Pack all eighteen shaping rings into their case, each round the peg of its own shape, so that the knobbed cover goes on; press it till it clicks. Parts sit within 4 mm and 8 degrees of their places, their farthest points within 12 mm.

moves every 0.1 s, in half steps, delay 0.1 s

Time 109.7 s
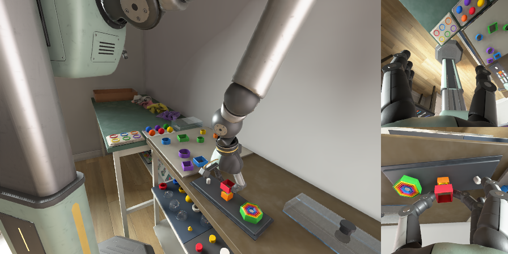C521 R532590362516597520437495577029t500475645i523578645m500522646r477578645e547450335 L405497472500600500597500476126t500576645i523426647m500426647r477426647e331408461

R497508499502502496500e512518518
R497518499504504495500e517534527
R497520499502502496500e516530525
R500518500e513526523
R497518499502498499500
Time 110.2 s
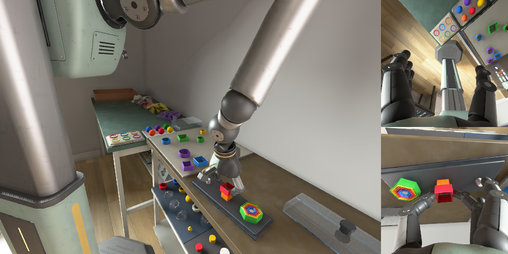C521 R532593362519596521438495578029t500475645i523578645m500522646r477578645e550455339 L405497472500600500597500476126t500576645i523426647m500426647r477426647e331408461

R496520498500496500500
R498522497
R498520497
R498512497e505518516
Re505506516
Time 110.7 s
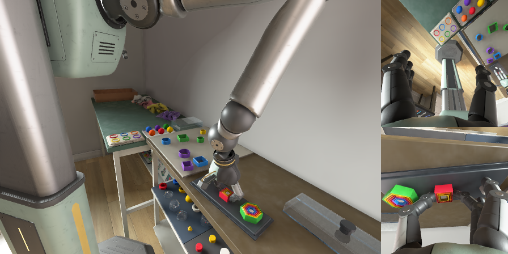C521 R532599362519596521436495577029t500475645i523578645m500522646r477578645e552461343 L405497472500600500597500476126t500576645i523426647m500426647r477426647e331408461

hold
R497502499
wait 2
R497500499t500504499m500494499
Rt500499500m500499500
Rm500501500
Rt500499500
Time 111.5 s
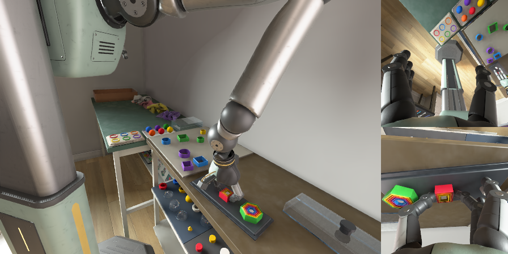C521 R532599362519596521436496577030t500475645i523578645m500523646r477578645e552462345 L405497472500600500597500476126t500576645i523426647m500426647r477426647e331408461

Rt500499500m500501500
R499496498t500498500i500502499m500501500r500502499
R499484498t500494500i500503499m500505500r500503499
R498470501t500490500i500514493m500509500r500513493
R494460516498506504500i500517491m500509500r500514492
R488458536494512506500i500516490r500517489
